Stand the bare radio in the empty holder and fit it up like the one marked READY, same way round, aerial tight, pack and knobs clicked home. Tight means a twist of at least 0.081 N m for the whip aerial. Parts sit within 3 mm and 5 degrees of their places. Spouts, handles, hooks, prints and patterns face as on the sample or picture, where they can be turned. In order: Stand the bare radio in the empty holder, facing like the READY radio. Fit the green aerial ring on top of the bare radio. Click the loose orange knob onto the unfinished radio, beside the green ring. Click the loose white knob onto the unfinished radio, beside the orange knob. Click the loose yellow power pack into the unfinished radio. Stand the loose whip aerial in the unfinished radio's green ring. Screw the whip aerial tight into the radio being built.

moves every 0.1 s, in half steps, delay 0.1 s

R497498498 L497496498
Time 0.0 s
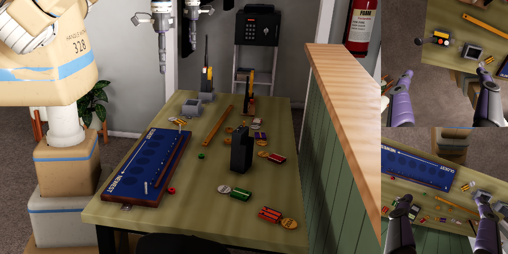C524 R480564516500600500494500600126t500426646i500574647e459483465 L503569614500600500506500400126t500575646i500426647e449491624

R497492498e508506503 L497492498
R497478498e519506500 L497478498e505488496
R498462496e523498501 L498460496e507474497
R498450496e522488502 L498448496e506462494
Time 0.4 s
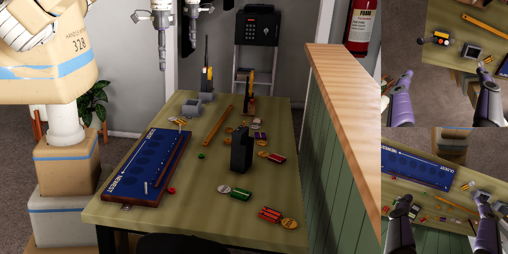C524 R480561516500600500494500600126t500426646i500574647e460483465 L503566614500600500506500400126t500575646i500426647e449489624

R497446498e511474505 L495444497e505458492
R497448498e504464505 L495448497e507462493
R497452498e500458504 L497452498e508464495
R497464498e503464502 L497464498e508470498
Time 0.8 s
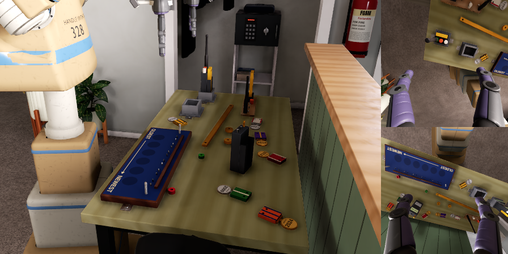C524 R480551516500600500494500600126t500426646i500574647e463478465 L503555614500600500506500400126t500575646i500426647e449481624

R498480496e506478502 L497478498e510482499
L497492498
hold
R497498498
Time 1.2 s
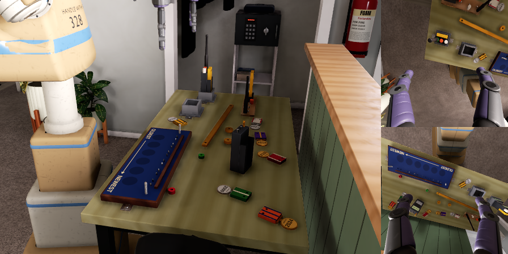C524 R480548516500600500494500600126t500426646i500574647e464473465 L503552614500600500506500400126t500575646i500426647e450476625

hold
hold
hold
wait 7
R498498484e498494489
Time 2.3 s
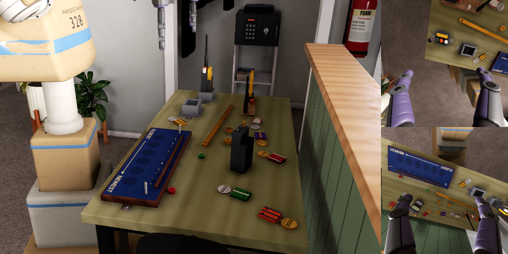C524 R480547516500600500494500600126t500426646i500574647e464473465 L503552614500600500506500400126t500575646i500426647e450476625

R500498471e493486474
R499498454e491482459
R500498445e490482453
R499496450e488482459
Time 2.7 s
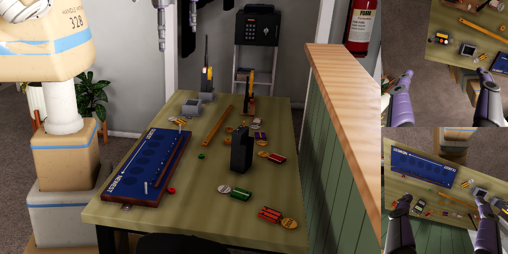C524 R480547510500600500494500600126t500426646i500574647e462470460 L503552614500600500506500400126t500575646i500426647e450476625

R501496462e488484471
R499498480e493490486
hold
R497498498
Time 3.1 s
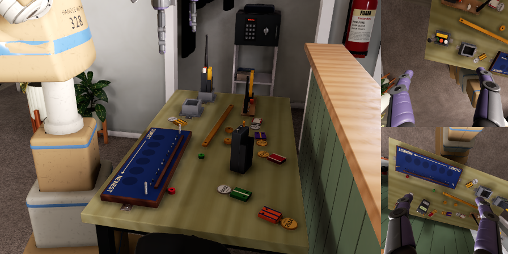C524 R481547503500600500494500600126t500426646i500574647e460467453 L503552614500600500506500400126t500575646i500426647e450476625

hold
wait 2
R495496497 L495496497
R493496496 L492494495
R496496495
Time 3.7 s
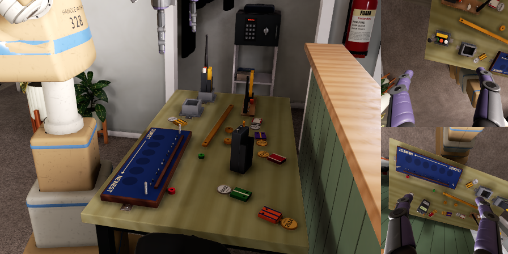C524 R480547503500600500494500600126t500426646i500574647e460467453 L503552614500600500506500400126t500575646i500426647e450476625

hold
hold
R497498498
hold
B501499494
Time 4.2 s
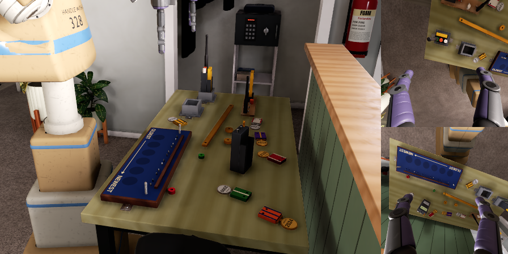C524 R480547503500600500494500600126t500426646i500574647e460467453 L503552614500600500506500400126t500575646i500426647e450476625

B504496483
B507493469
B509491457
B511489446
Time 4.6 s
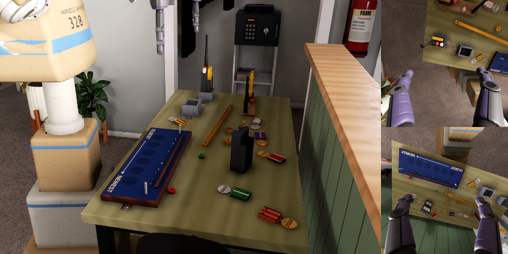C524 R480547498500600500498500600126t500426646i500574647e458467448 L508552608500600500502500400126t500575646i500426647e456476621

B513486437
B514484431
B515483425
B516482420
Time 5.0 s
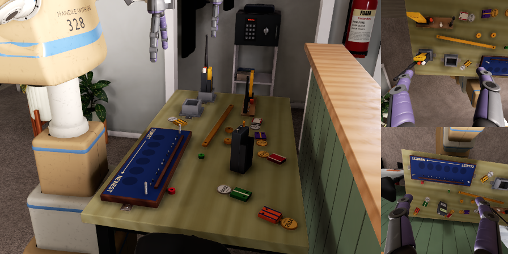C524 R480547478500600500515500599126t500426646i500574647e449467433 L526552581500600500485500401126t500575646i500426647e477476604

B516482418
B516482419
B515483425
B514484430
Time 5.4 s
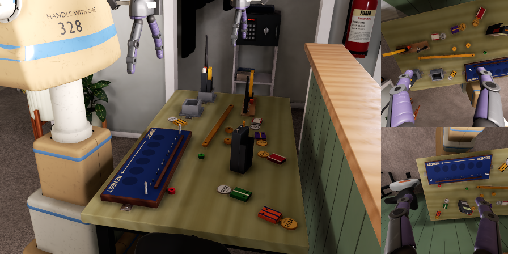C524 R474547452500600500538500593126t500426646i500574647e433467415 L542552542500600500462500407126t500575646i500426647e499476575

B512486438
B511488445
B509491457
B507493468
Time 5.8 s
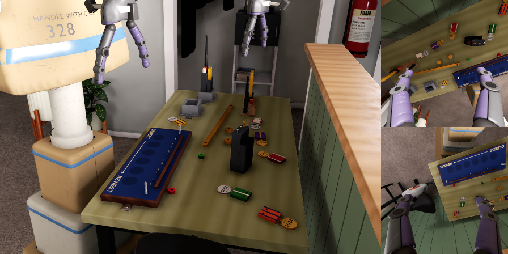C524 R464547432500600500554500584126t500426646i500574647e418466404 L548551508500600500446500416126t500575646i500426647e512476549

B504496482
hold
hold
hold
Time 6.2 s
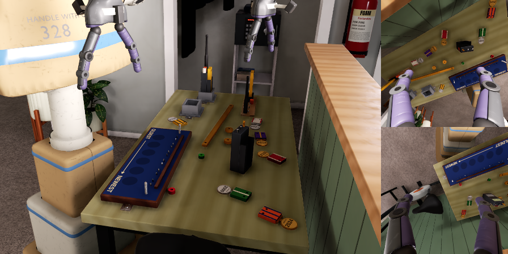C524 R460547426500600500559500580126t500426646i500574647e412466401 L549551496500600500441500420126t500575646i500426647e516476540

hold
L497498498
hold
hold
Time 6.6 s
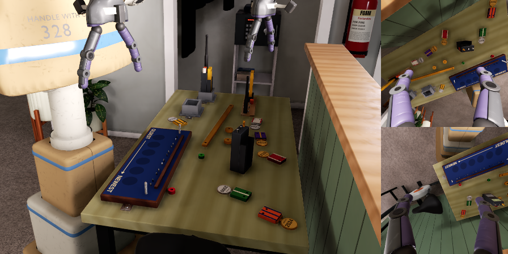C524 R460547427500600500559500581126t500426646i500574647e413467401 L549552497500600500441500420126t500575646i500426647e516476540

hold
L492504495500488500500t500497500i500504500
L487514487500474500500t500488500i500512500e498504484
L482524476500456500500t500488500i500512500e498504482
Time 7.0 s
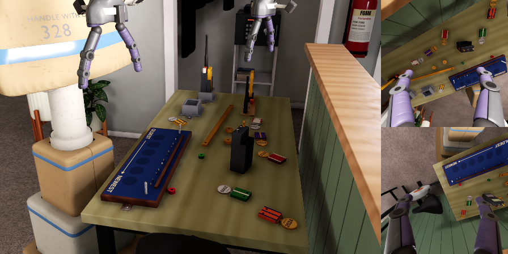C524 R460547427500600500559500581126t500426646i500574647e413467401 L549552497500600500443500418126t500574646i500427647e516476540

L477532469500442500500t500490500i500511500e502512478
L475538465500434500500t500493500i500511500e507524474
L473540464500430500500t500495500i500511500e507526471
L475540465499430497500t500495500i500511500e505528470
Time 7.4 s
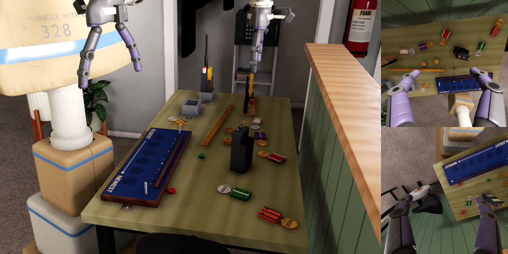C524 R460547427500600500559500581126t500426646i500574647e413466401 L545559491499600500478500402101t500560646i500442647e516478536

L475540462498428499500t500494499i500511498
L473542464498428499500t500493500i500511494
L475542462500426500500t500492500i500512489
L475544465500428500500t500492499i500511486e499532461
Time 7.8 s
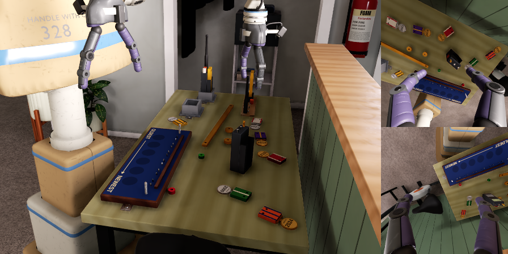C524 R460547427500600500559500581126t500426646i500574647e412467401 L541568483500600500528500404079t500552646i500457645e518485531

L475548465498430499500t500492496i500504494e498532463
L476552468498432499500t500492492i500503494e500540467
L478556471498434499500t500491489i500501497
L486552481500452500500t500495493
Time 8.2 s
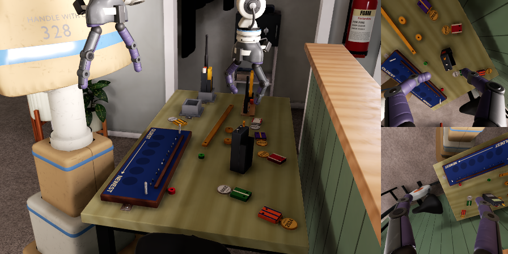C524 R460547426500600500559500581126t500426646i500574647e412467401 L536579475500600500571500430058t500541642i500467633e518492524

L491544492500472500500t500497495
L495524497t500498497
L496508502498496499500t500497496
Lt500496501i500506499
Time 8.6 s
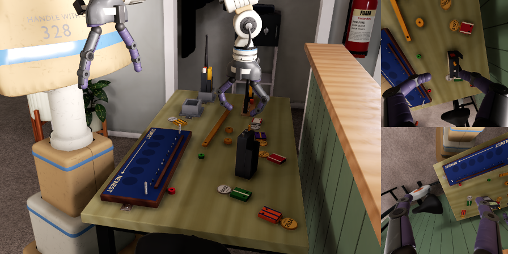C524 R460547426500600500559500581126t500426646i500574647e412467401 L535588472500600501586500449051t500535634i500468631e518499521

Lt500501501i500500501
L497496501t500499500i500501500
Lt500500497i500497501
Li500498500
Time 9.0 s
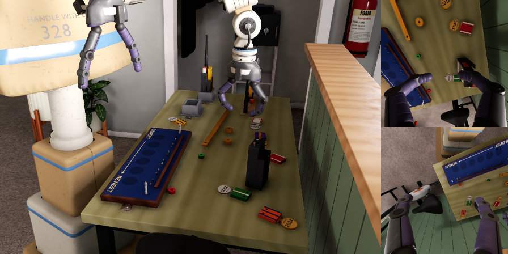C524 R460547427500600500559500581126t500426646i500574647e412467401 L535588473500600500586500449047t500533633i500470631e518499521

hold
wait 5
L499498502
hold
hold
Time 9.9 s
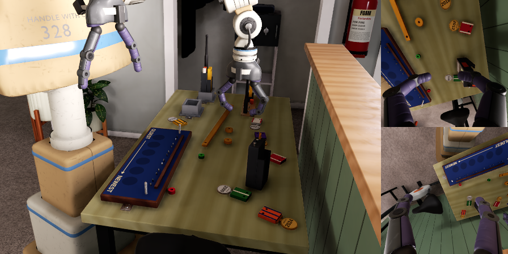C524 R460547426500600500559500581126t500426646i500574647e412467401 L535588472500600500586500449048t500533631i500468631e518499521

L496496502
hold
B500500499
B500500489
B500501472
B500501454
B500501444
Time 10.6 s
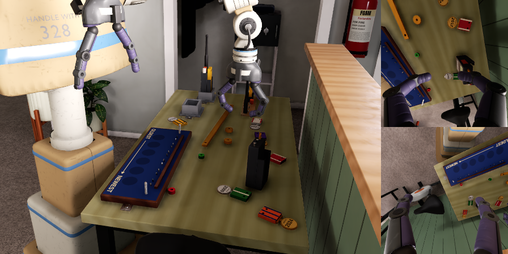C524 R458547425500600500562500578126t500426646i500574647e409467401 L534588468500600500584500446048t500533631i500468631e519499517

B500501441
B500501448
B500501461
B500500481
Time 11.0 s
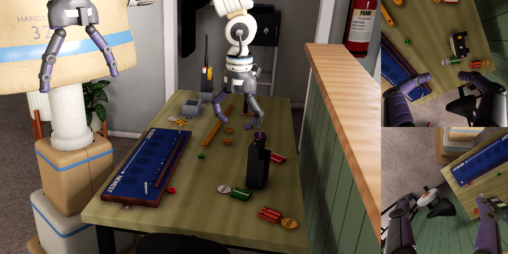C524 R445547418500600500574500567126t500426646i500574647e394467402 L527588449500600500575500433048t500533631i500468631e521499500

hold
hold
hold
hold
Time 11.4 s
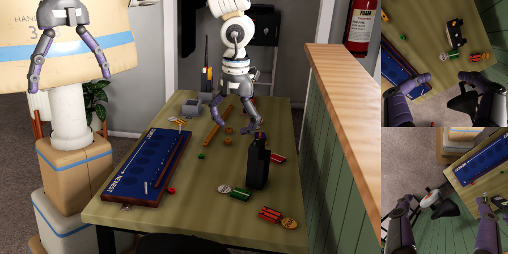C524 R443547417500600500576500565126t500426646i500574647e390467403 L526588445500600500572500431048t500533631i500468631e521499496

hold
L509492508500494500500
L523484515500486500500
L546476525500476500500
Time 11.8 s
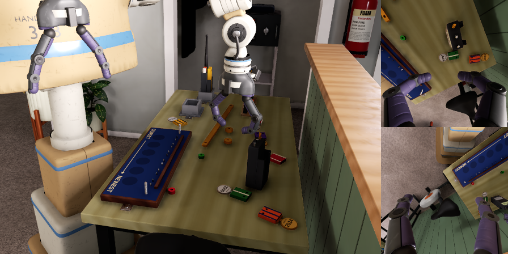C524 R443547417500600500576500565126t500426646i500574647e390467403 L527587446500600500574500433048t500533631i500468631e521499496

L559472531500470500500
L565484535500468500500
L562502533500468500500
L539520521500478500500
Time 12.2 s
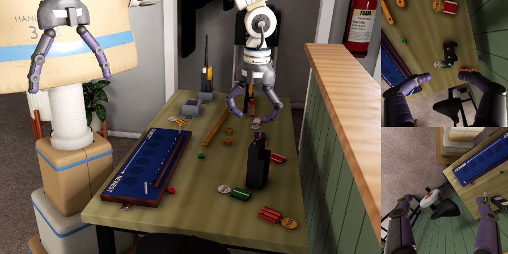C524 R443547417500600500576500565126t500426646i500574647e390467403 L540584451500600500587500450048t500533631i500468631e524498501

L513526509500490500500
L499516502
hold
L494498501499500497500
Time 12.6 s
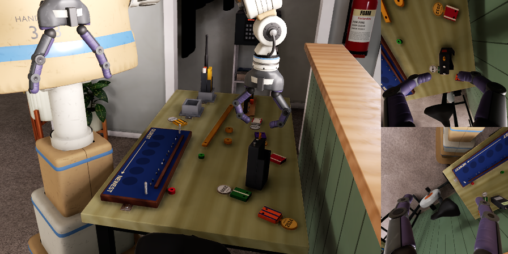C524 R443547417500600500576500565126t500426646i500574647e390467403 L544588453499600500590501456048t500533631i500468631e526501502

hold
hold
hold
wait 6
L493508503500502500500
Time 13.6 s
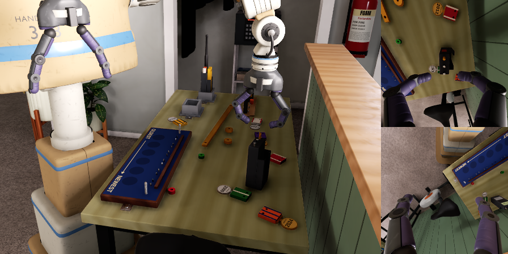C524 R443547417500600500576500565126t500426646i500574647e391467403 L544588453500600500590500456048t500533631i500468631e526501502

L493524503502504501500
L496538502502504501500
L496548502
L496550502
